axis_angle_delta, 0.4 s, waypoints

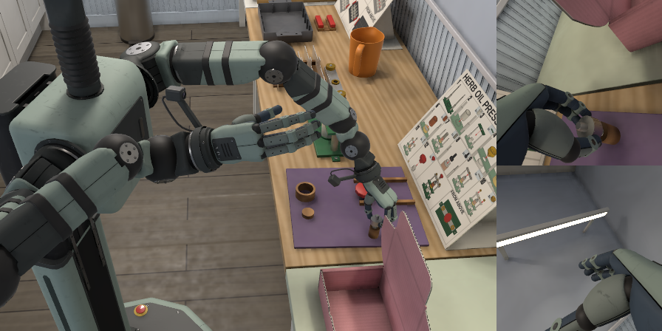R 475 -136 604, 70 70 11, 61 -67 42, 81, tips 13 -10 103, 18 89 104, 3 90 105, -11 90 102. L 637 227 68, 0 0 -100, -91 42 0, 20, tips 13 -22 104, 20 -55 105, 5 -55 105, -8 -34 53. Base. Camera 584 -730 1032, -21 73 -65, 96 27 -1

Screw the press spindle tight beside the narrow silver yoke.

right position: 0.0 0.0 0.0
left position: 0.0 0.0 0.1; gripper: 0.5; thumb: 0.2 -1.8 -0.6; index: -0.2 1.1 -0.3; middle: 0.0 1.0 -0.4; ring: 0.0 0.0 -0.3
base: 0.0 0.0 0.0
